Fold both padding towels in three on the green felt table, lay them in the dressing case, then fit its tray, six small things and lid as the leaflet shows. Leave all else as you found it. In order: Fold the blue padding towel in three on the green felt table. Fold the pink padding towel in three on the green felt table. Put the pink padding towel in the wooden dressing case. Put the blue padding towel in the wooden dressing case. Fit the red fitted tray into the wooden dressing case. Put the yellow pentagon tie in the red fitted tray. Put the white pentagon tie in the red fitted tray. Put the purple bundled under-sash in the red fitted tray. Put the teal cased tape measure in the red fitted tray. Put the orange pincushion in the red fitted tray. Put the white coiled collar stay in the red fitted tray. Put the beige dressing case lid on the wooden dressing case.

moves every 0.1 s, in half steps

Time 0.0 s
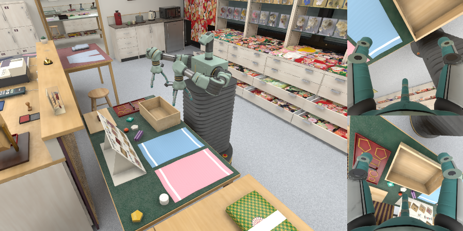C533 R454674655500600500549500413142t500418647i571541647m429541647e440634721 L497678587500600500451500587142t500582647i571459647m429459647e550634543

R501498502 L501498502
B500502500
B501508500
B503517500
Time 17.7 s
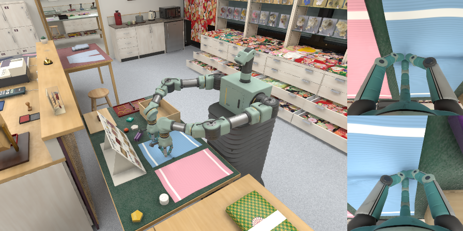C533 R450735543500600500501500600002t500498647i506507646m486508647e479658605 L472731504501600500414500551006t500510647i510494647m490494648e538666480

Lt500504500m497498500
Lm497498500
Li501500500m497498500
Lm497498500
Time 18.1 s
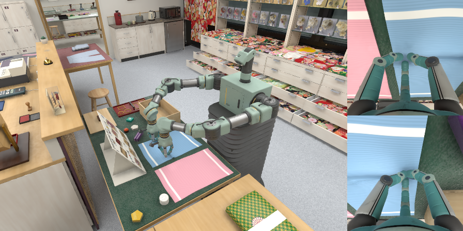C533 R450735543500600500501500600002t500498647i506507646m486508647e479658605 L472731504501600500414500551012t500514647i511493647m487492648e538666480

Lm497498500
Lm497498500
Lm497498500
Lm497498500
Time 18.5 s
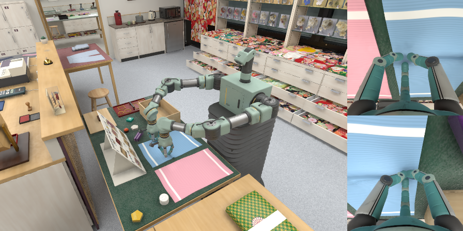C533 R450735543500600500501500600002t500498647i506507646m486508647e479658605 L472731504501600500414500551014t500514647i511493647m484491648e538666480

Lm497498500
Lm497498500
Lm497499500
L504506500m497499499
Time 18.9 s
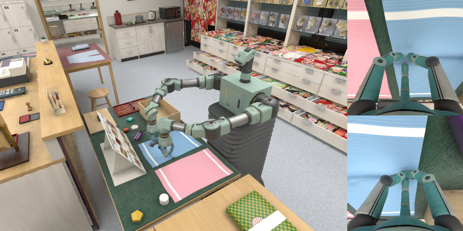C533 R450735543500600500501500600002t500498647i506507646m486508647e479658605 L472731504501600500414500551017t500514647i511493647m481489648e538666480

L504514500m497499499
L504522498m497498499
L504520498m497498499
Lm497498500
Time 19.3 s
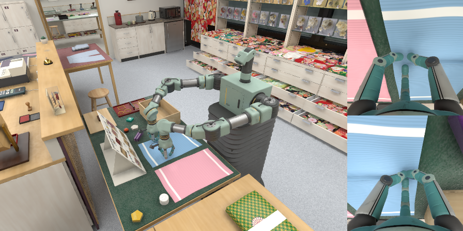C533 R450735543500600500501500600002t500498647i506507646m486508647e479658605 L472735503501600500414500551019t500514647i511493647m478487647e539669480

Lm496498500
Lm495497500
hold
Lm495497500
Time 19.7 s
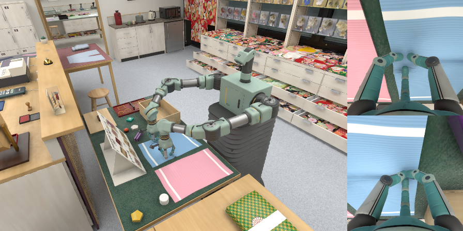C533 R450735543500600500501500600002t500498647i506507646m486508647e479658605 L472735503500600500414500551022t500513647i511493646m474485646e539669480

Lt500496500i497502500m503502500
Lt500495500i496503500m504502500
Lm504502500
Lt500495500i496503500m504502500
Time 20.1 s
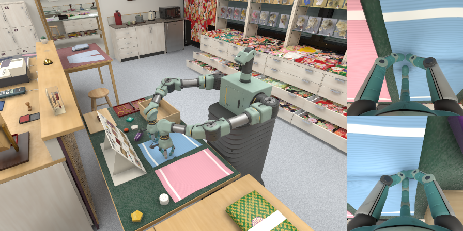C533 R450735543500600500501500600002t500498647i506507646m486508647e479658605 L472735503500600500414500551015t500509647i509495647m476486646e539669480

Lt500495500i495503500m504502501
Lt500495500i499500500
L504504503t500494499m504502500
Lt500494499m505503499
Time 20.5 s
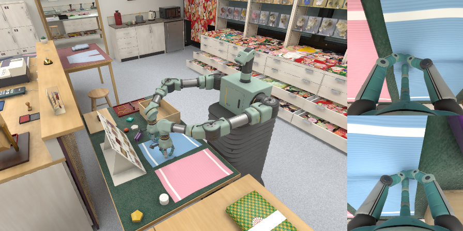C533 R450735543500600500501500600002t500498647i506507646m486508647e479658605 L472735503500600500414500551009t500504647i508495647m479488647e539669480

Lm506503499
Lm505503500
Lm504503500
Lm504503500
Lm505504499
